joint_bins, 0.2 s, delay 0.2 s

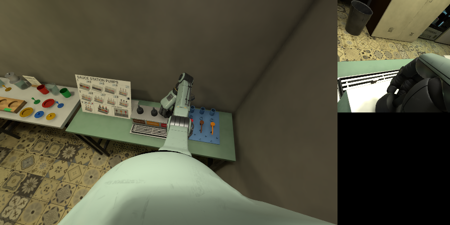R joints 18 42 47 30 -112 -123, 628 -88 148, 0 0 -100, -37 93 0, 39, tips 20 28 148, 31 87 150, 8 86 150, -13 52 67. Torso joints 737. Base. Head -8 56. Camera 100 -10 945, 55 -8 -83, -14 -99 0

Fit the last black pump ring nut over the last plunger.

132 117 149 138 134 158 53 127 127 128 128 128 128 128 128 128 128 128 128 128 128 128 128 128 128
